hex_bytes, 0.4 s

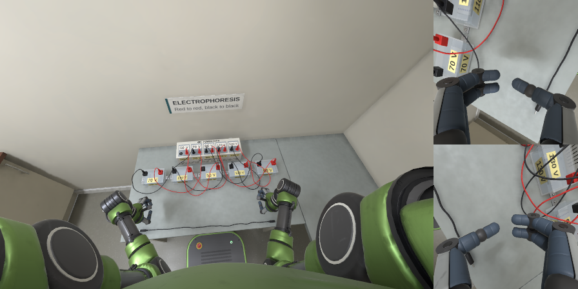R 237 920 241, -28 89 36, 19 -31 93, 18, tips 0 -18 129, 12 17 130, -12 17 130. L -353 912 192, 20 90 39, 32 32 -89, 18, tips 0 18 129, 12 -17 131, -12 -17 131. Base. Camera 1832, 0 84 55, 100 0 0

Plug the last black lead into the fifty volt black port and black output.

58263379E9C959D618DB98008008008008008008008008005B3AE678C61F5CC9E9DC8800800800800800800800800800800800800
